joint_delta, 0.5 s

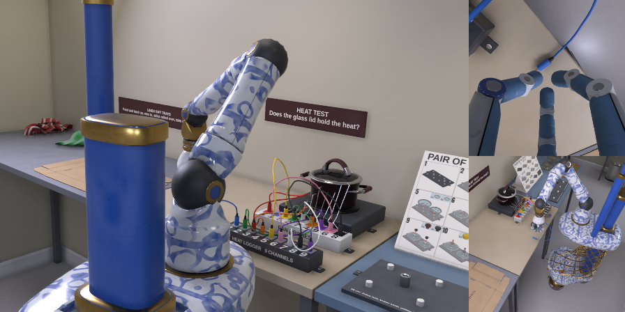R joints 17 39 67 118 -44 54 -24, 375 234 105, -2 2 -100, -14 99 2, 13, tips 0 -14 146, 12 7 146, -12 7 147. Torso joints 561. Base. Camera -775 -555 590, 84 48 -24, 50 -87 4

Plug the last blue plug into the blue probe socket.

R443592462496386473339501t500500500i500500500m500499500 B500500500
